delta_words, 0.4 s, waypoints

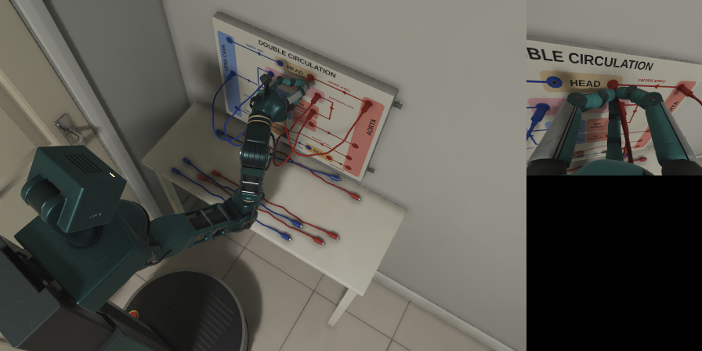R 85 825 747, 71 8 70, 64 34 -69, 3, tips 0 -7 151, 10 6 152, -9 5 152. Base. Camera 1262, -2 87 50, 100 2 0

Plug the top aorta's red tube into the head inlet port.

R right 10 down 6 away 15 tipaway 0 close 3t500503499i493496497m507496497
